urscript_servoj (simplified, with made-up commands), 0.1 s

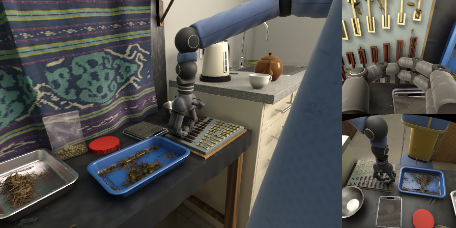R joints 103 30 -112 116 -69 -1 70, 675 -81 32, 7 2 -100, -27 96 0, 0, tips 0 -11 159, 15 8 161, -15 8 160. Torso joints 567. Base. Camera 49 311 385, 83 -45 -34, -49 -87 -4
servoj([1.7919, 0.5190, -1.9591, 2.0306, -1.2122, -0.0247, 1.2143])
rq_move(255)
set_thumb([0.000, -0.011, 0.159])
set_index([0.015, 0.008, 0.161])
set_middle([-0.015, 0.008, 0.160])
set_torso([0.567])
set_base([0.000, 0.000, 0.0000])

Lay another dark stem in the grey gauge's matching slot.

rq_move(254)
set_thumb([0.000, -0.013, 0.159])
set_index([0.015, 0.011, 0.161])
set_middle([-0.015, 0.011, 0.160])
set_base([0.000, 0.000, -0.0002])
